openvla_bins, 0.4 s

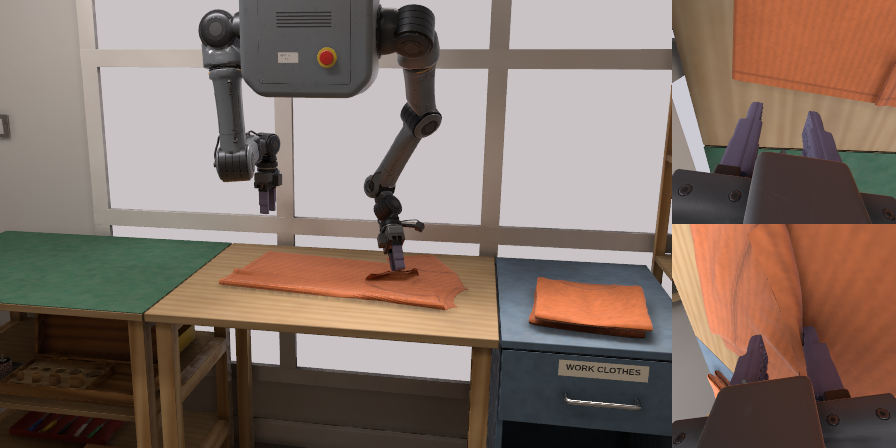R 184 133 2110, 11 87 -48, -12 49 86, 36. L -219 -50 2299, 0 97 24, -33 23 -92, 40. Base. Camera 1478, 0 -97 -24

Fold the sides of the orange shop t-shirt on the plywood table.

128 105 140 165 134 133 97 128 128 128 128 128 128 108 128 128 128
